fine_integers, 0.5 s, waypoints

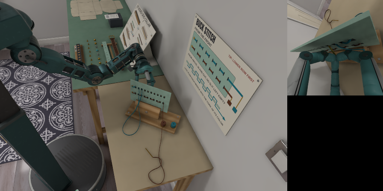R 402 -388 161, -46 -62 -64, 37 53 -77, 1, tips 0 -7 137, 10 6 137, -7 4 137. Base. Camera -194 -753 889, 56 37 -74, 59 -81 4
40184,-38758,16061,-7976,-24969,11618,53,0,-658,13680,987,570,13676,-668,386,13690,0,0,0

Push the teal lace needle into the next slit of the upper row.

39397,-38979,16366,-7242,-24060,11938,68,0,509,12609,-919,-534,12097,930,-513,12100,2,0,0
